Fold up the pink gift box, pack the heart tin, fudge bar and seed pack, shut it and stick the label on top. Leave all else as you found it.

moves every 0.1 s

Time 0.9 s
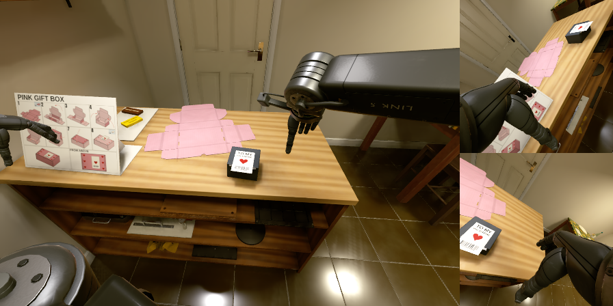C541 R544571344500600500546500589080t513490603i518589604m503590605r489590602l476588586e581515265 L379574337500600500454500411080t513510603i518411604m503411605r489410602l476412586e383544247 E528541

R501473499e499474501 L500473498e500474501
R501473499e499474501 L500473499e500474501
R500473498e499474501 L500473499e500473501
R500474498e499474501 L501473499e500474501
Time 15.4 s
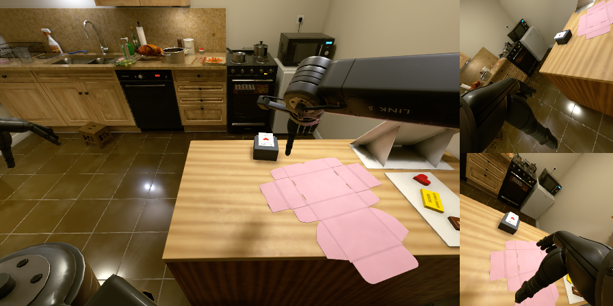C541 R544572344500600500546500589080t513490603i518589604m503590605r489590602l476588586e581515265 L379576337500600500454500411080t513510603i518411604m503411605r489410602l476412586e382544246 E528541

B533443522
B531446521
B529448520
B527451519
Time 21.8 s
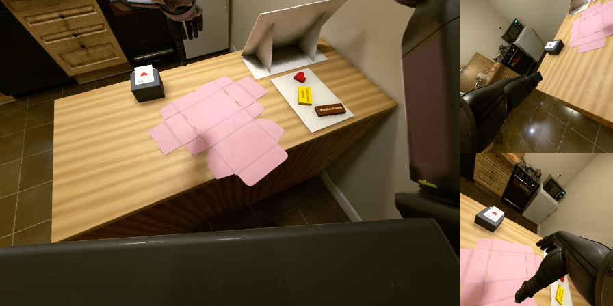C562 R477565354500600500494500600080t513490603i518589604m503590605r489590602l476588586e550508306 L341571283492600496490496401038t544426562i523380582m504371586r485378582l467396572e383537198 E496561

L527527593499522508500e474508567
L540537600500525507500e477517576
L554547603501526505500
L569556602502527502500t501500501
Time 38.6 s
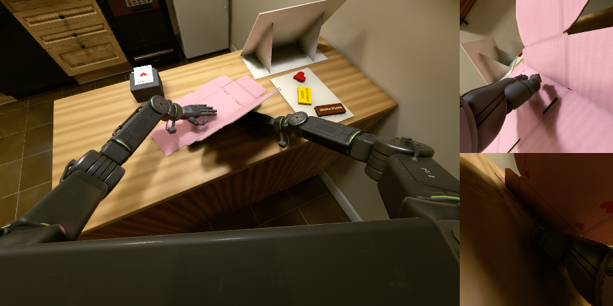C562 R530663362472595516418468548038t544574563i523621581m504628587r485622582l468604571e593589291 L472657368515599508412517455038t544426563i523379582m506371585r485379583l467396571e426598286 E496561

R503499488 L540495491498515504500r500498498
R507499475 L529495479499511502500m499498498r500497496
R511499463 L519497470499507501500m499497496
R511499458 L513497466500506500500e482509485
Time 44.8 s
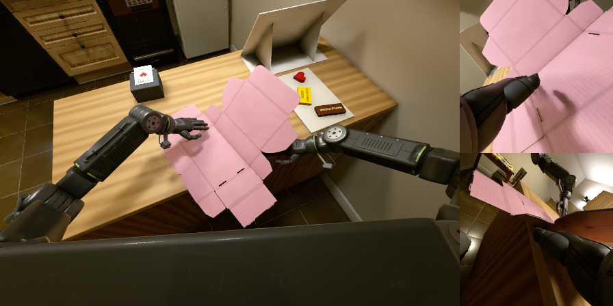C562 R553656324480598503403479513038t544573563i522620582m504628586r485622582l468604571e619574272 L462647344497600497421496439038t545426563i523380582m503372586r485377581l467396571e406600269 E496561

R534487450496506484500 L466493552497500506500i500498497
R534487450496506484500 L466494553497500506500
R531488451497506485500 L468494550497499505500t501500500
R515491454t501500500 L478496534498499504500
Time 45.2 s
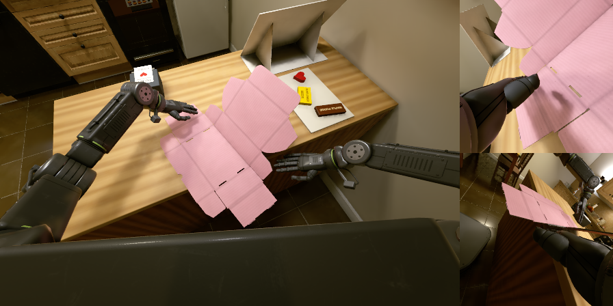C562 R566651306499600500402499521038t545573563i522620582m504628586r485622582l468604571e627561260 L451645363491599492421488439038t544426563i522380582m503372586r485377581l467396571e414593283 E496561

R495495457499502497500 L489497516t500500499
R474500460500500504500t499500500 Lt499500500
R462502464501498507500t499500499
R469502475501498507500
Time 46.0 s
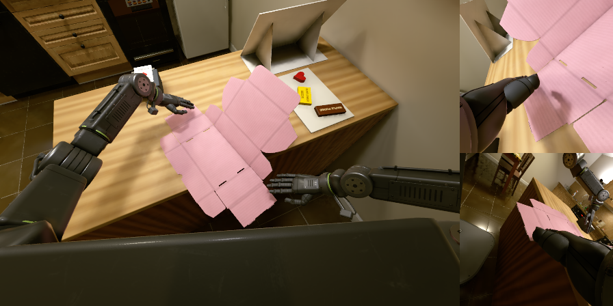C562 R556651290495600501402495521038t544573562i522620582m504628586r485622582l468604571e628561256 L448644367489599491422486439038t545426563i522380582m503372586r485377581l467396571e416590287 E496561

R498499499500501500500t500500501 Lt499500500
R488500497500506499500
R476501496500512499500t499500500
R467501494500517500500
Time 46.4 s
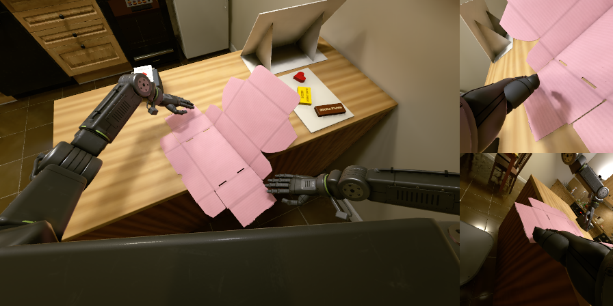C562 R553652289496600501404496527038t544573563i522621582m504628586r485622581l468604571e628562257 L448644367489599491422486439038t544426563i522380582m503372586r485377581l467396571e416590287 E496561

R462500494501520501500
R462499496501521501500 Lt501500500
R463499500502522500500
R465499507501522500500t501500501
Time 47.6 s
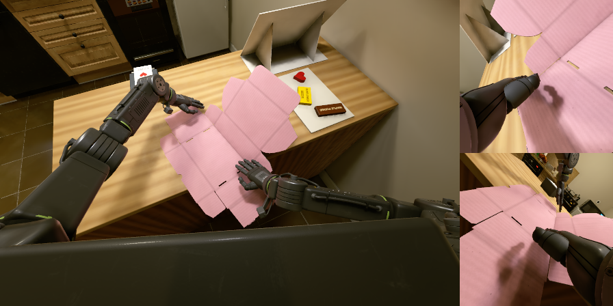C562 R523653300497600504444495583038t544573562i522621581m504628586r485623581l468604571e610597259 L457652374489599491422486439038t545426563i522379581m503372586r485377581l467396571e430589294 E496561

R521505520501496500500 L464504477501502500500
R521503523501494500500t500500501 L455500470500503500500
R520502525500494499500t499500500 L456499469500504500500m501500500
R519501528500494500500r500500499 L463499471
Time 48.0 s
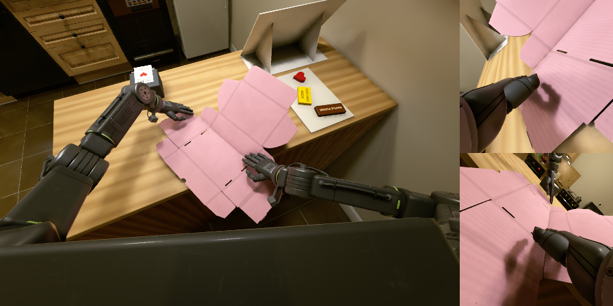C562 R530654308497600504439495579039t544573563i522621581m504628586r485623581l468604571e614591262 L444653366489599492420486441038t544426563i522379581m503371586r485377581l467396571e418593286 E496561

R518501531500494500500 L468500472500503500500e468501477
R517500535500494500500i500501499 L473500472499503500500e472500478
R516501537500494500500r499505494 L476500472499504500500m499500500
R514501540500494500500t501500500r498505494 L480499473499504500500
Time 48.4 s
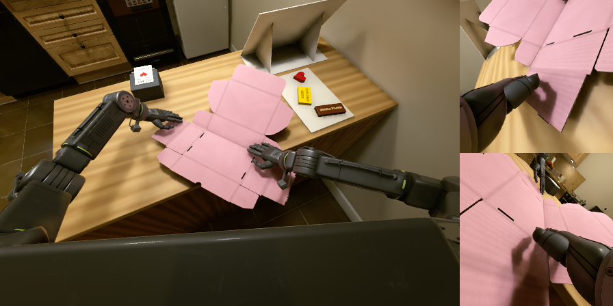C562 R536655320497600503433495574039t544573563i522622580m504628586r486622582l468604571e615586267 L433653356488599493418486445039t544426563i523379581m504371585r485377581l467396571e407593277 E496561

R511501543500494500500r498505494 L483499475m499501501
R508500547500494500500t500500499i500499501r499500499e489488532 L486500476499503500500
R505500549500494500500t499500500r500497503e485488535 L488500477499503500500m500502501
R502500553501494500500i500499501m499500500r501499502e480489538 L491500479499504500500i500498497m501502502
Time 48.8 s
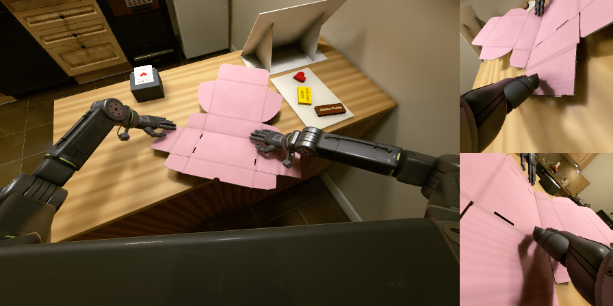C562 R539655336496600503428495569038t544573562i522621581m504629586r485623580l468604571e612582277 L428653348488599493416486448039t545426563i523378580m503371585r485377581l467396571e400593270 E496561

R499500553501494500500r501503495 L492500481500503500500i501496494m502501502
R498499540501496500500r500504494 L495500487i501496494
R498498521r500501498 L497500493500501500500i501496494m502501502
Rt501500500 L499500497499501500500i500500499
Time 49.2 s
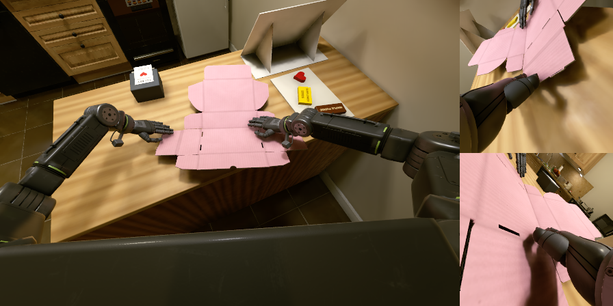C562 R539655351496600503424495564038t544573563i522621581m503629585r486624580l468604571e606579287 L426653343488599494414486450041t544426563i523375575m505370585r485377581l467396571e397593265 E496561

Rr499500500 Li499503504m500500499
Li499505506m500496495
R500500499m501500500 Lm499495493
Rr500501499 Lm499495493
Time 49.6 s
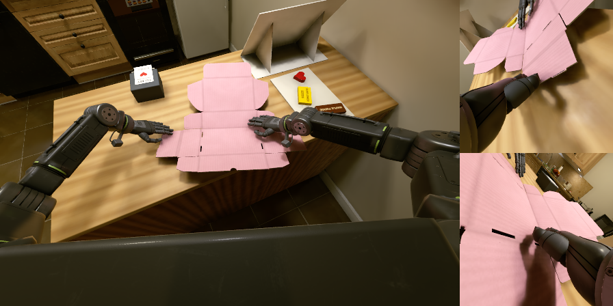C562 R539655351496600504424495565038t544573563i522621581m503629585r485623581l468604571e605579287 L426653343488599493414486451040t545426563i522379580m504368582r485377581l467396571e397593265 E496561

Rm501500501 L501500499i500502503m499498498
L501500499i500503504m500503503
Rm500499502 Li500504506m500504506
Rt501500500m499498502r500499500 Lm500504505
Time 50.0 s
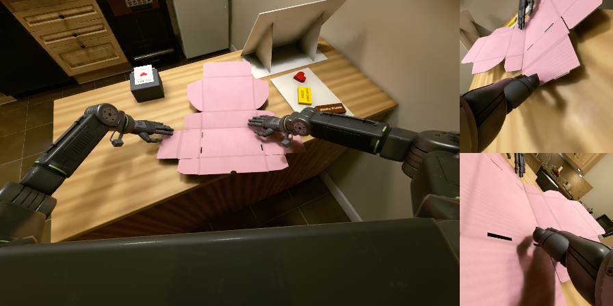C562 R539655351496600504424494565039t545574563i522621581m504629585r485623580l468604571e605579287 L426653343488599493414486451039t544426563i522380582m503369582r485377581l467396571e397593266 E496561

Rm499502497
Rt499500500m498505493r500499501 Li500502502m500501501
Rm498504494 Li500498498m501495493
Rm499500499r500498503 Li500496494m501495493
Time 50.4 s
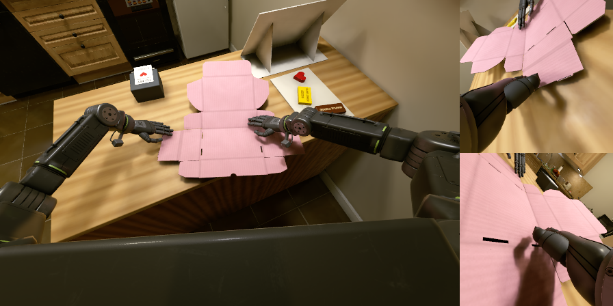C562 R539655351496600504424494565040t544574563i522621581m503633580r485623581l468604571e605580287 L426653343488599493414486451038t545426563i523381583m503370585r485377581l467396571e397593266 E496561

Rm501497504r500497504 Li500496494m501495493
Rm501496505r500497504 Li500496493m500498496
Rr500498502 Li500500499m500500501
Rt501500500r500500499 Li500502503m499502502
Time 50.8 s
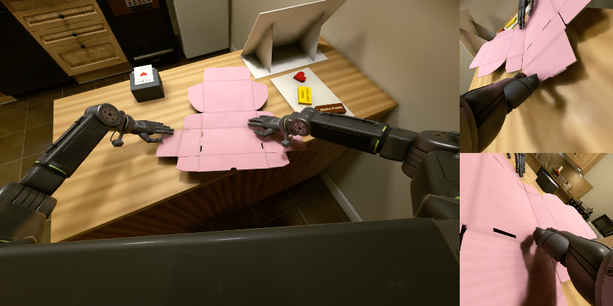C562 R539655351496600503424495565039t544574563i522621581m503629585r485620585l468604571e605580287 L426653343488599493414486451041t544426563i523377576m504368582r485377581l467396571e397593265 E496561

Rr500503496 Li500503505m499502503
Rr500505494 L500500499i500504507m500503503
Rr500505494 Li500505506
Rr499505494 Li500506507m500502502
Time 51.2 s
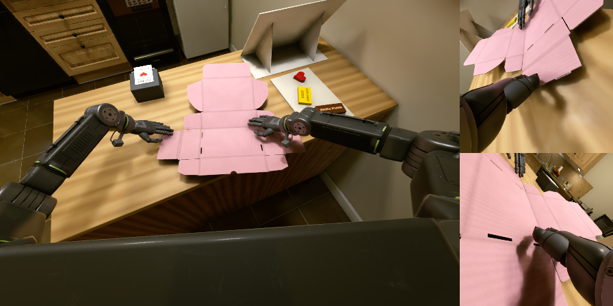C562 R539655351496600504424495565038t545574563i522621581m503629585r486622582l468604571e605579287 L426653343488599493414486451038t544426563i523380582m504370584r485377581l467396571e397593266 E496561

Rt499500499r499505494 Lm500502503
Rm501499501r498504493 Li499502502m500503503
Rt500500499m501499502r499501498 Li499499499m500503504
Rm500497505r500499501 Li499497495m500503503
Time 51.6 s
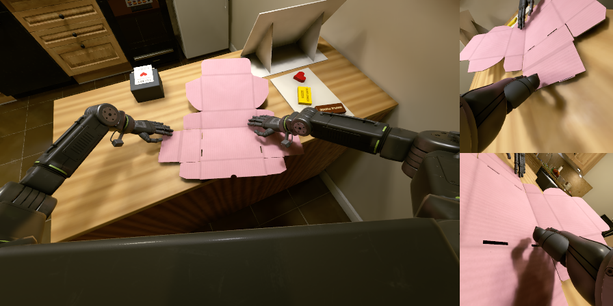C562 R539655351496600504424494565039t544574562i522621581m504629585r484625578l468604571e605579287 L426653343488599493414486451037t545426563i522382585m504371586r485377581l467396571e397593266 E496561

R500499498500499500500t500500501m500496506 Li499496494
R503497494500497500500 Li500496494
R506493488501495501500m500499500 L500497499500500500500i501498498m499504503
R508489482501495502500m499502497 L502486497501502498500i501501501
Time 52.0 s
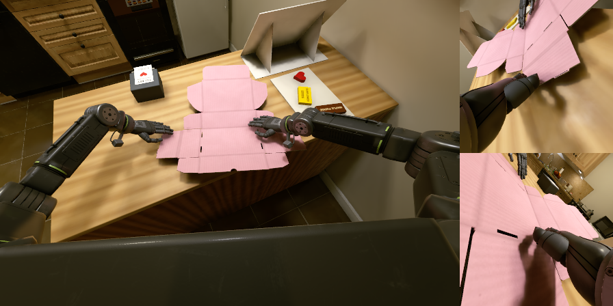C562 R540654350495600504422494562037t544573563i522621581m504625590r485622582l468604571e607578286 L426653343488599493414487451039t544426563i522378578m504372586r485377581l467396571e397593265 E496561

R509487477501495502500r500502497 L504476495502504496500i500502503
R511485474501496502500m500502498 L509480491504507492500m500499500
R511485474502497502500t501500500m500501499 L511491488506510488500m501497498
R507489481501498502500 L514501487507512485500i500500501m501497498
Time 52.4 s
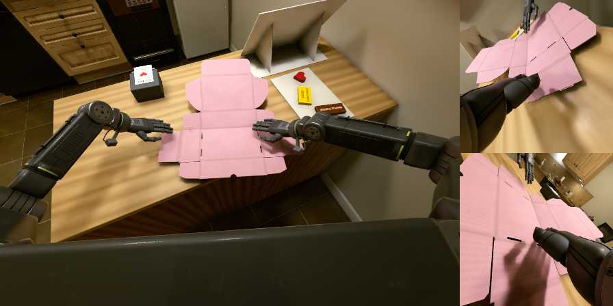C562 R543650342493600506419491558038t544574563i522621581m503628586r485622582l468604571e614575280 L429647341496600498410496457037t545426563i522379581m503373587r485377581l467396571e395592262 E496561

Rt500500499 L513504488507512485500
L509504492504508490500
hold
L501500498i500500499
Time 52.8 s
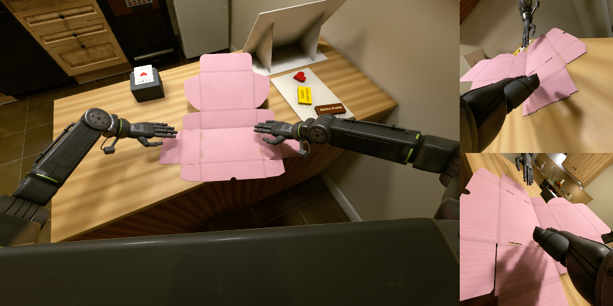C562 R544648340492599506419490557038t544574562i522621581m503628586r485622582l468604571e615574279 L433649338510599504406510467038t544426563i522379581m504371586r485377581l467396571e396595260 E496561

hold
Rt500500501 Li501499498
Rt501500501
Li501497496
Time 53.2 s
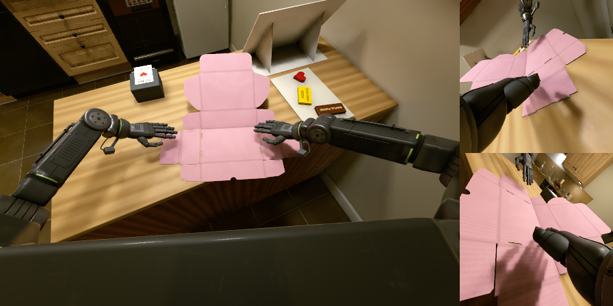C562 R544648340492599506419490557038t545574563i522621581m503628586r485622582l468604571e615574279 L433648338510599503406510467037t545426563i523381583m504371586r485377581l467396571e395594260 E496561

Rt499500500
R500499499t499500500
Re501502501 Le499502502
Re502504500 Li500498497e497505501
R500499499e503507500 Le496507501
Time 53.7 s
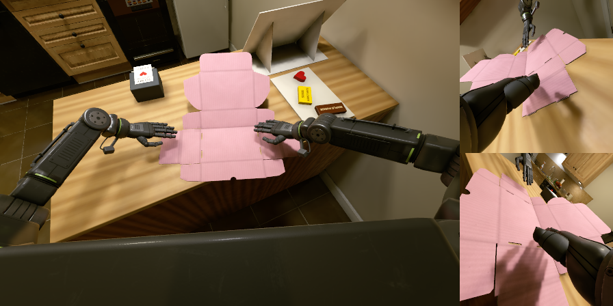C562 R544647340492599506419490557038t544574563i522621581m503628586r485622582l468604571e616573279 L433647338510599503406510467038t545426563i523380582m504371586r485377581l467396571e395594260 E496561

Rt501500500e503508499 L500498499e496509501
Re504509499 Le496510501
Re504511499 Le495512501
Re504512498 Le495514501
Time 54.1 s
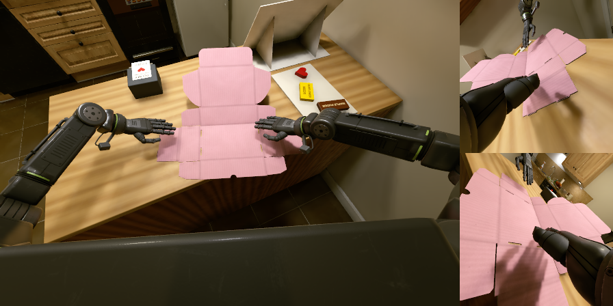C562 R544642340492599506419490557038t545574563i522621581m503628586r485622582l468604571e617570278 L433642338510599504406510467038t544426563i523380582m504371586r485377581l467396571e393592259 E496561

Rt499500500e505514498 Le495515502
R500499499e505514498 Le495516502
Re505515498 Le495516502
Re504515498 L501499499e495516502
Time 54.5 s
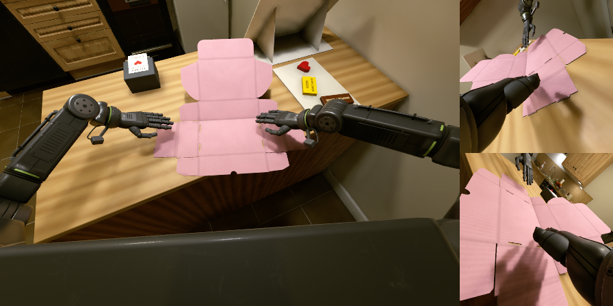C562 R544633340492599506419490557038t544574563i522621581m503628586r485622582l468604571e619567277 L433633338510599503406510467038t545426563i523380582m504371586r485377581l467396571e391589259 E496561

Rt501500500e504515498 Le496516503
Re503515498 Le496516503
Re503515498 Le496516503
Re503516499 Le496516503
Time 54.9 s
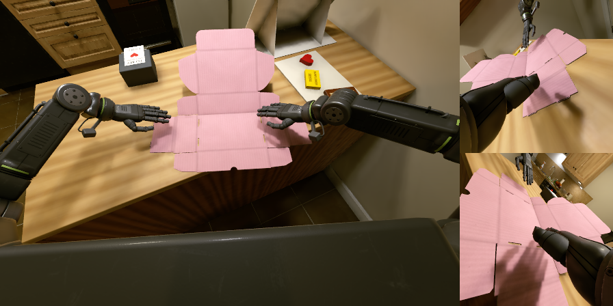C562 R544625340492599506419490557038t545574563i522621581m503628586r485622582l468604571e620564276 L433625338510599503406510467038t544426563i523380582m504371586r485377581l467396571e389586260 E496561

Rt499500500e503517499 Le497517504
Re503517499 Le497517504
Re502517499 L500500499e497518504
Re502517499 Le497518505
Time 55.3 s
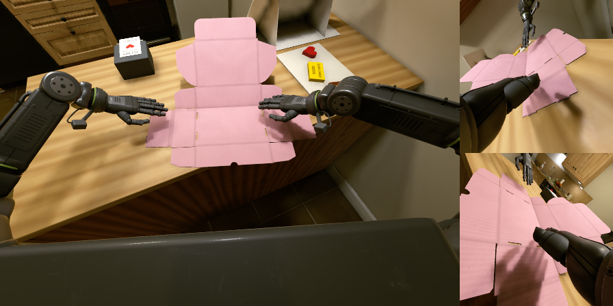C562 R544616340492599506419490557038t544574563i522621581m503628586r485622582l468604571e621561275 L433616338510599503406510467038t545426563i523380582m504371586r485377581l467396571e388583261 E496561

Rt501500500e502518499 Le498518505
Rt502500500e501517500 Le498516505
R500500499t501500500e501514500 Le499513504
Rt499500500r500501498e501511500 Le499511504
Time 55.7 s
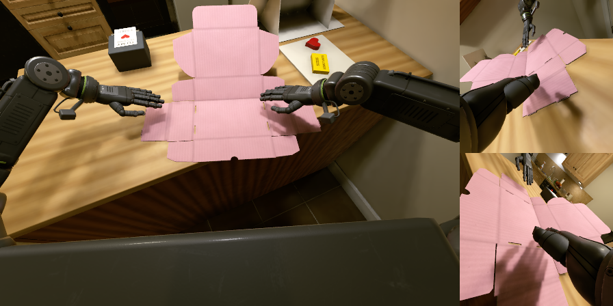C562 R544607340492599506419490557038t545574563i522621581m503628586r485622582l468604571e622558275 L433608338510599503406510467038t544426563i523379582m504371586r485377581l467396571e386580262 E496561

L500500499
Re500506501 Le500506503
hold
hold
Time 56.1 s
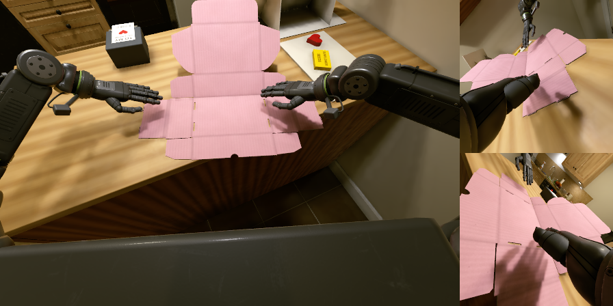C562 R544604340492599506419490557038t544574563i522621581m503628586r485621583l468604571e622557275 L433604338510599503406510467038t544426563i523379582m504371586r485377581l467396571e386579262 E496561

Rt501500500
Rt502500500
Rt501500500
Rt500500499
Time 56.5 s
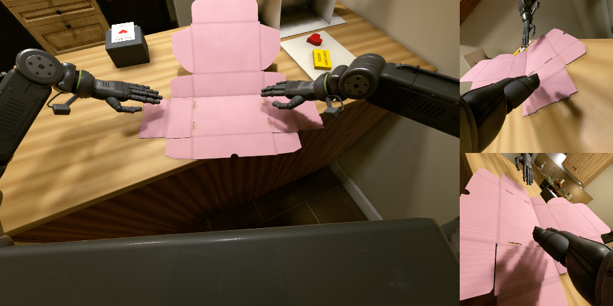C562 R544604340492599506419490557038t545574563i522621581m503628586r485621583l468604571e622557275 L433604338510599503406510467038t545426563i523379581m504371586r485377581l467396571e386579262 E496561

hold
E500495
R500500499 E500474
E499445
Rt500500501 E499421
